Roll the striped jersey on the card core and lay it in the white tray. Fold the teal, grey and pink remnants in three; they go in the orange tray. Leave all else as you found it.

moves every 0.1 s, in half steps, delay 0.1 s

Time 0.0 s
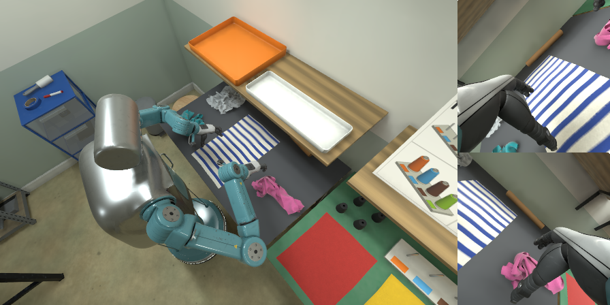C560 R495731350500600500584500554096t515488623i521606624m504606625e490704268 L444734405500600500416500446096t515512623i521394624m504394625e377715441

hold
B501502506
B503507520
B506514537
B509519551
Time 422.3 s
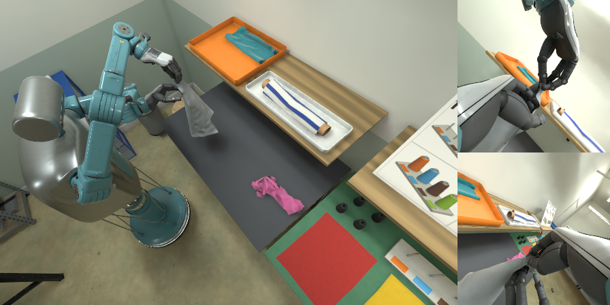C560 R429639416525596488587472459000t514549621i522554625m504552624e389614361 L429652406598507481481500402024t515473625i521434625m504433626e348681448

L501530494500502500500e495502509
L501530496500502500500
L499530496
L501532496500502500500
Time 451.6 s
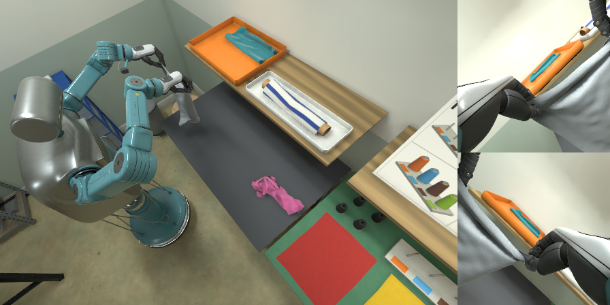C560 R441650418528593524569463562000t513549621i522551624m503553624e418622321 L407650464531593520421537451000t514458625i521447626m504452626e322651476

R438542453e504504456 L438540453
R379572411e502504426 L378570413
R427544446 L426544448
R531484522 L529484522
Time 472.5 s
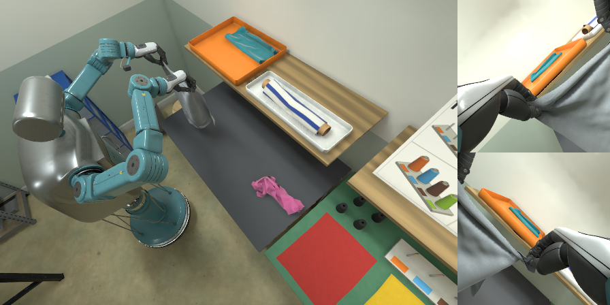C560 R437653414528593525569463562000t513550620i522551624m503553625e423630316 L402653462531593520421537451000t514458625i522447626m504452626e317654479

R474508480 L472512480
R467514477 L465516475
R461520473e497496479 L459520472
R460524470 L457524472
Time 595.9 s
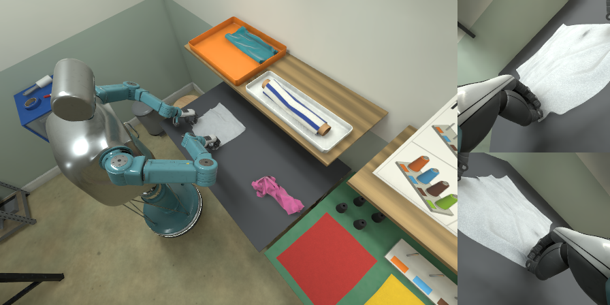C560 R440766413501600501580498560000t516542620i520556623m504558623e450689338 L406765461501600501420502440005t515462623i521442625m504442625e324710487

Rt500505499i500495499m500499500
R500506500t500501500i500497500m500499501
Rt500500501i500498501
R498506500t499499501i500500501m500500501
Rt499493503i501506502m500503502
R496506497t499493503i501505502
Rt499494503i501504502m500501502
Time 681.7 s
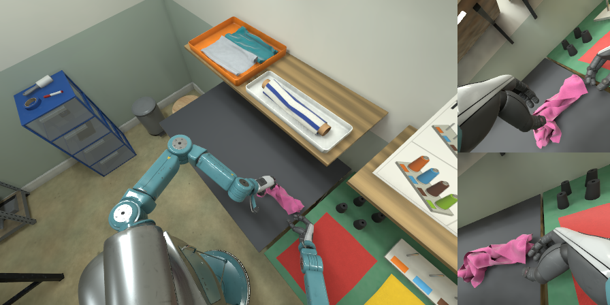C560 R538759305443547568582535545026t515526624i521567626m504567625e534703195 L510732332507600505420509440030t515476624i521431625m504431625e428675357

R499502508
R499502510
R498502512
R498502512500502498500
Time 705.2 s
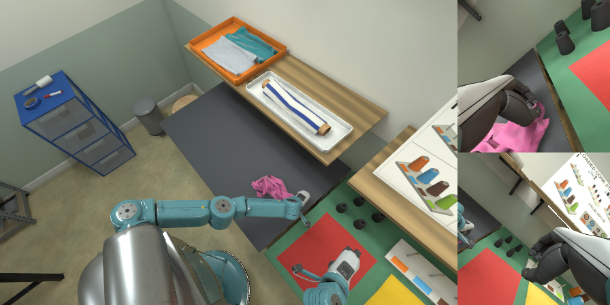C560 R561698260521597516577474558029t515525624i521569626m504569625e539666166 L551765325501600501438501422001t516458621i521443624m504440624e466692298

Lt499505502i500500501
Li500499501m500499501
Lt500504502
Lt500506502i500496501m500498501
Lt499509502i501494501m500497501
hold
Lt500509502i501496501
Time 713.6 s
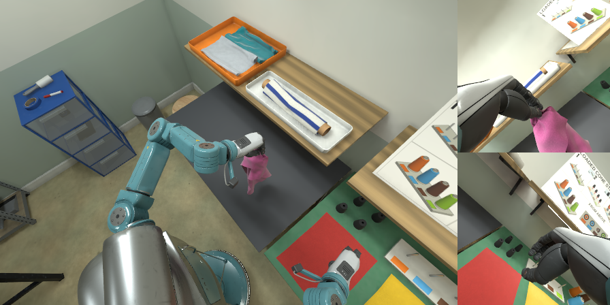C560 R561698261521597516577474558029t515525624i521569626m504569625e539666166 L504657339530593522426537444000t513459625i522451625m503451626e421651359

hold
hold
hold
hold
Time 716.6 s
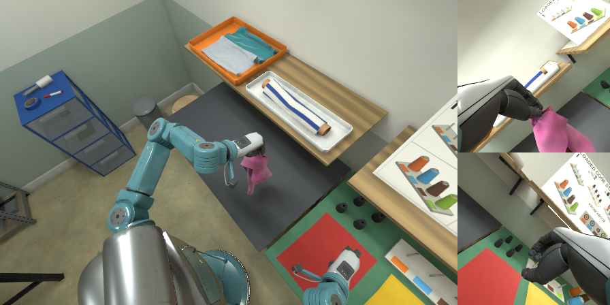C560 R561698261521597516577474558029t515525624i521569626m504569625e539666166 L504657339530593522426537444000t513459625i522451625m503451626e420651360

B500531499
B501544499
L497500504500502498500 B501553499
B501558500
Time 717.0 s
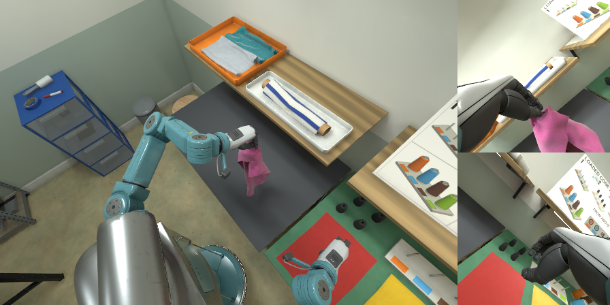C560 R552698272521597516577474558029t515525624i521569626m504569625e528666180 L495657351530593522426537445000t513459625i522451625m503451626e410651374

B500559499
B500557499
L500500500 B500552499
B501543500
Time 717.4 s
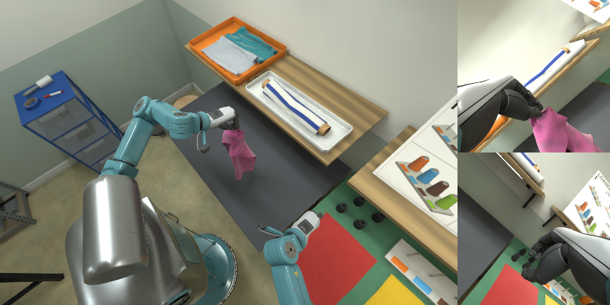C560 R536698293521597515578474558029t515525624i521569626m504569625e513666200 L480657372531593522425538445000t513459625i522451625m503451626e395651395

B501531500
B500518500
hold
hold
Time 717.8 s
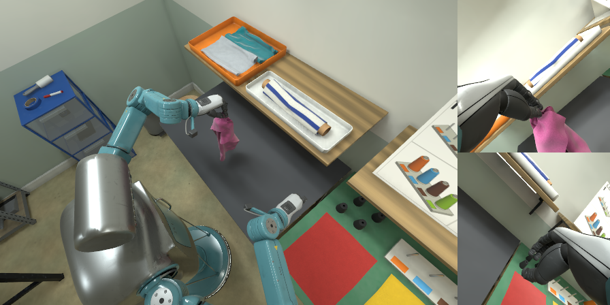C560 R529698303521597515578474558029t515525624i521569626m504569625e508666208 L473657382531593522425538445000t513459625i522451625m503451626e389651402

hold
hold
hold
hold
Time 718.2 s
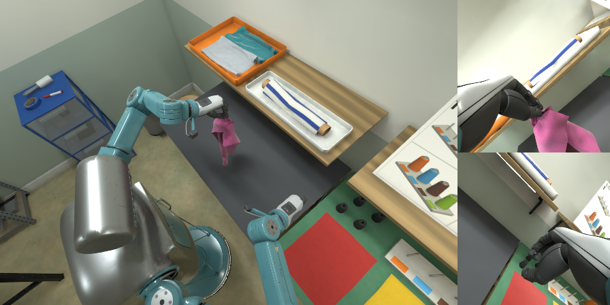C560 R530698303521597515578474558029t515525624i521569626m504569625e508666208 L473657381531593522425538445000t513459625i522451625m503451626e390651402

hold
hold
hold
hold
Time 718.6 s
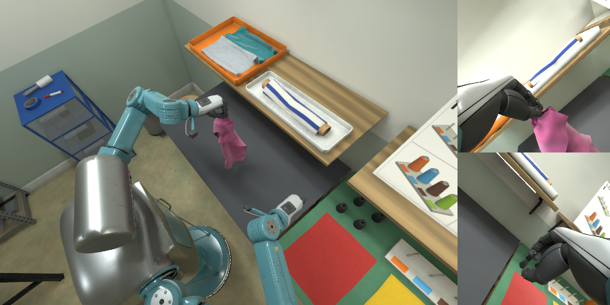C560 R530698303521597515578474558029t515525624i521569626m504569625e508666208 L473657381531593522425538445000t513459625i522451625m503451626e390651402

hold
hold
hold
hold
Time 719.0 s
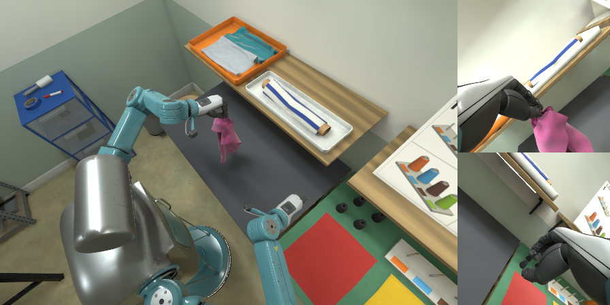C560 R530698303521597515578474558029t515525624i521569626m504569625e508666208 L473657381531593522425538445000t513459625i522451625m503451626e390651402

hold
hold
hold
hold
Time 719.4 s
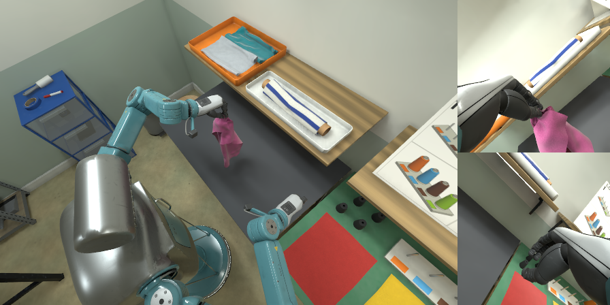C560 R530698303521597515578474558029t515525624i521569626m504569625e508666208 L473657381531593522425538445000t513459625i522451625m503451626e390651402

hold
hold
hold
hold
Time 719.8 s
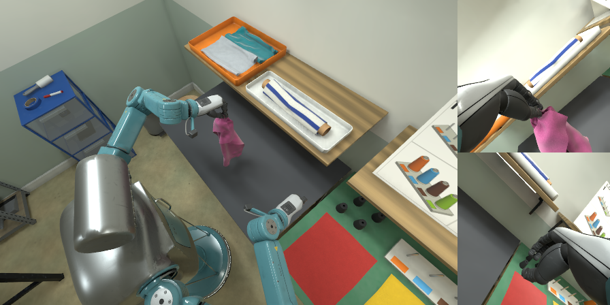C560 R530698303521597515578474558029t515525624i521569626m504569625e508666208 L473657381531593522425538445000t513459625i522451625m503451626e390651402

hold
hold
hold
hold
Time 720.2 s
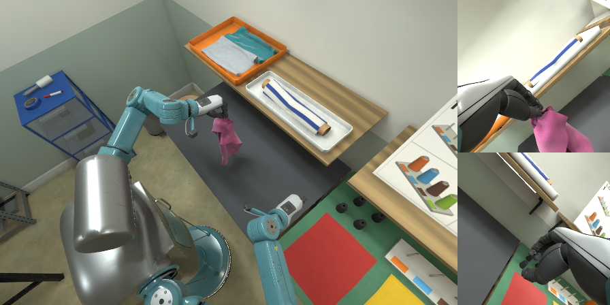C560 R530698303521597515578474558029t515525624i521569626m504569625e508666208 L473657381531593522425538445000t513459625i522451625m503451626e390651402

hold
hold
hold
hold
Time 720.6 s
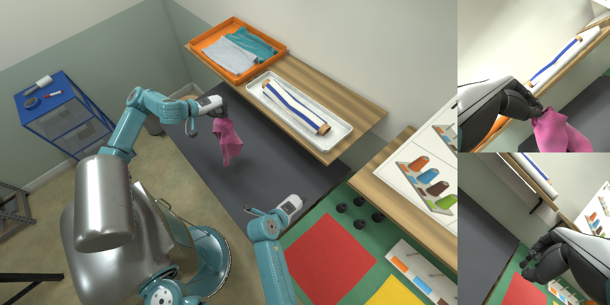C560 R530698303521597515578474558029t515525624i521569626m504569625e508666208 L473657381531593522425538445000t513459625i522451625m503451626e390651402

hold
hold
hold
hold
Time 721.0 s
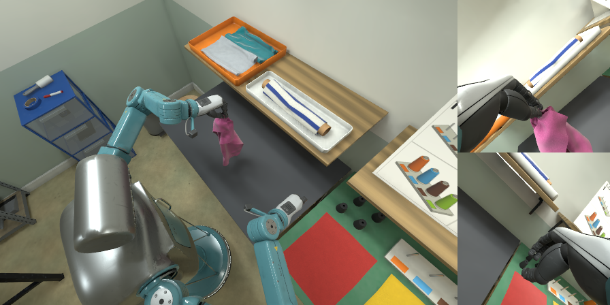C560 R530698303521597515578474558029t515525624i521569626m504569625e508666208 L473657381531593522425538445000t513459625i522451625m503451626e390651402

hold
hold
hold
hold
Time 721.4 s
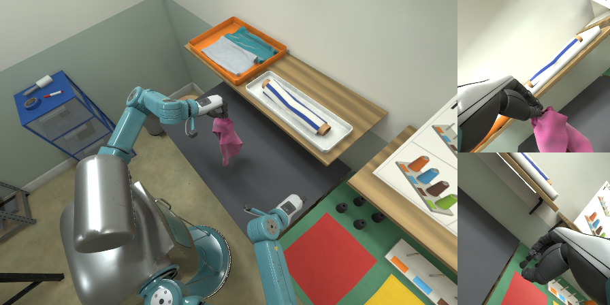C560 R530698303521597515578474558029t515525624i521569626m504569625e508666208 L473657381531593522425538445000t513459625i522451625m503451626e390651402

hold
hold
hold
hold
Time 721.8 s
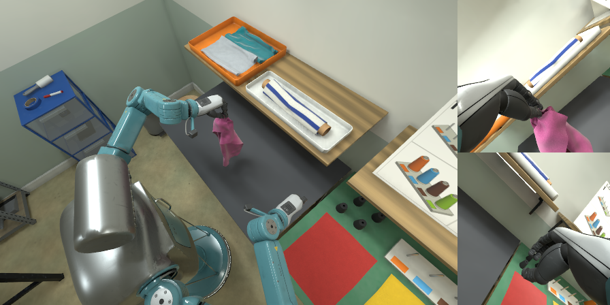C560 R530698303521597515578474558029t515525624i521569626m504569625e508666208 L473657381531593522425538445000t513459625i522451625m503451626e390651402

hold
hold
R498500502504498497500t500495500i500505500m500505500 L498492498500502500500
R496498503511494493500t500490500i500510500m500510500 L499482496500506500500
R491498505515490490500 L497472496500510498500
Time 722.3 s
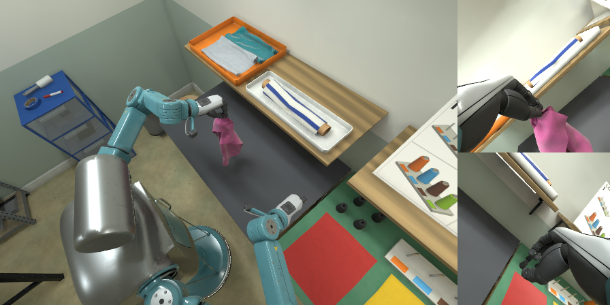C560 R530698303522596518576472558034t515522624i521572626m504572625e507666206 L473656381531593522425538446000t513459625i522451625m503451626e390650402

R489498505520486489500 L495464493500512498500
R485498508524484485500 L493456491500514498500
R483498510528482484500 L493452489502516498500
R483498510528482484500 L491452491502516498500
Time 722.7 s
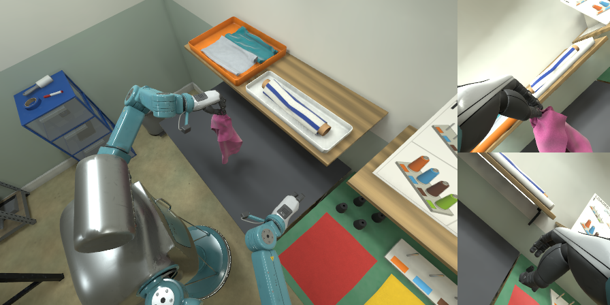C560 R527697305528589535567456560049t515515624i521579626m504579625e504669199 L472648379534592519420539454000t513459625i522452625m503451626e388647402

R483498510528482484500 L491452491500516498500
R482498512529480482500 L493452489500516500500
R480498513529480482500 L493452489500516500500
R480498511528482484500 L491452489500516498500
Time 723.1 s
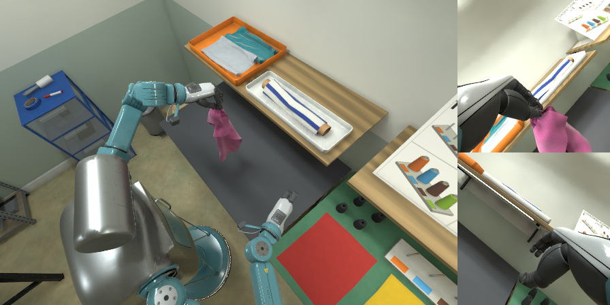C560 R523696308532576557552436557049t515515624i521579626m504579625e500673193 L471638377536592515416539464000t512459625i522452625m503450627e388644401

R480498513528482484500 L491452489500516498500
R480498515529482482500 L492452487500516498500
R480500515529480482500 L492452487500516498500e497478494
R480500515530480484500e496532503 L492454487500516498500e497476494
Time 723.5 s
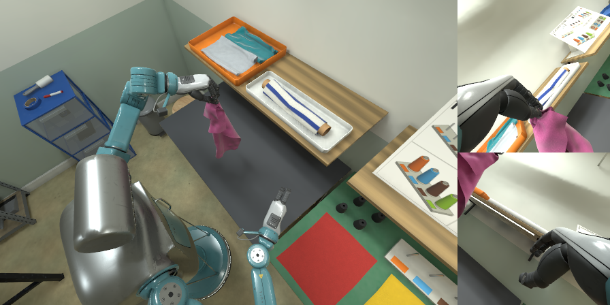C560 R519695312531558575536420547049t515515624i521579626m504579625e497679192 L469628374539591511412541474000t512459625i522452625m503450627e387640400

R478498515530482484500 L491454489500516498500
R476498517529482482500 L492452487500516498500
R477498519529482482500t500498500i500502500m500502500 L492454487502516498500
R477498519529482482500t500495500i500505500m500505500 L490454487502516498500
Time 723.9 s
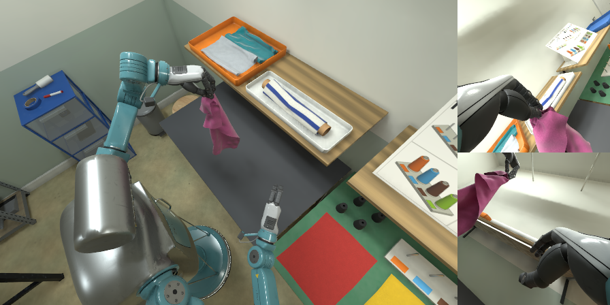C560 R514694316526537589520408533049t515515624i521579626m504579625e497687195 L467617371541591507410542485000t512459625i522452625m503450627e388635398

R475498519531484482500 L490456487500516498500
R473498519531486482500 L490454487498516498500
R473500521531488482500 L492454487498514498500
R473500523533488482500 L492454485501514496500
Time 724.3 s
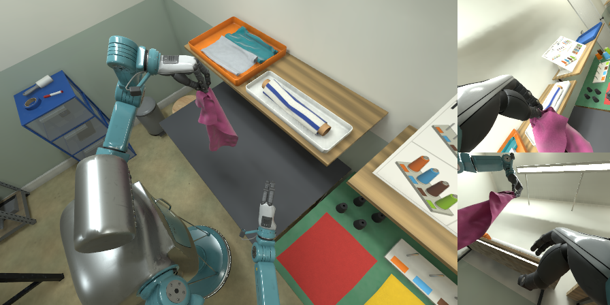C560 R508693320519514597506401513058t515510624i521584626m504584625e497695202 L465608368543590502410543495000t512459625i522453625m503450627e390631395

R473498523533488482500 L490456485501516496500
R471498524531488482500 L488456484501516496500i496522488
R471498524531488482500 L488456484498516498500
R469500524530488484500e505526567 L490456485498516498500
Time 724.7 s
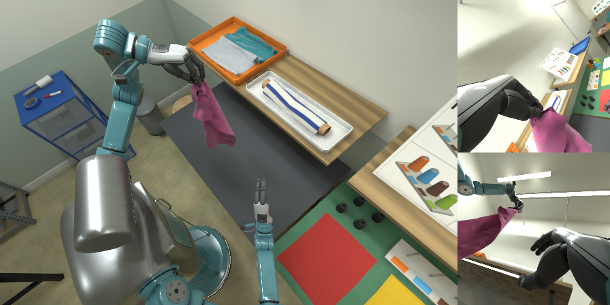C560 R502692325510488599493401489059t515510624i521584626m504584625e498703214 L463598364545589497411545505000t512459625i522453625m503450627e391626392

R468498526532488484500e510516574 L490456485500514498500
R468498528533488482500e512510578 L490456483501514496500
R468498528531488482500e507508582 L488456482501516496500
R466498530530490484500e503504583 L488456482500516498500
